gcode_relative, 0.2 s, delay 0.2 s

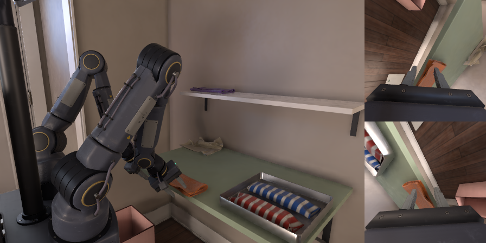R 420 -130 42, 62 -1 -78, -72 37 -58, 45. L 418 72 42, 62 1 -78, 72 38 58, 45. Base. Camera -90 -755 489, 63 74 -22, 76 -65 -1

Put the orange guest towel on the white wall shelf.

T1 G91 G1 X0.4 Y4.6 Z0.0 A-3.3 B-2.3 C3.8 S50.7
T2 G91 G1 X-0.1 Y-4.9 Z0.1 A3.3 B-1.9 C-3.8 S50.7
